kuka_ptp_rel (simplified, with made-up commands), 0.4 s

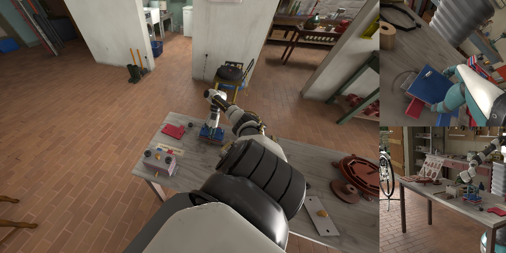R joints 11 57 60 83 -109 -132, 265 -564 74, 2 1 -100, -35 94 0, 79, tips 15 -1 125, 24 93 125, 6 93 126, -10 43 55, -22 42 51. Torso joints 429. Base. Head -50 49. Camera 42 -67 729, 42 -50 -76, -77 -64 0

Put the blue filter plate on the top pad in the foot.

PTP_REL {A1 1.08, A2 -0.94, A3 -1.59, A4 -1.61, A5 -0.15, A6 -1.08}
GRIP(63.9)
SET_thumb({thumb_x -0.7, thumb_y -4.5, thumb_z 1.0})
SET_index({index_x 0.1, index_y 1.5, index_z -0.1})
SET_middle({middle_x 0.0, middle_y 1.8, middle_z 0.6})
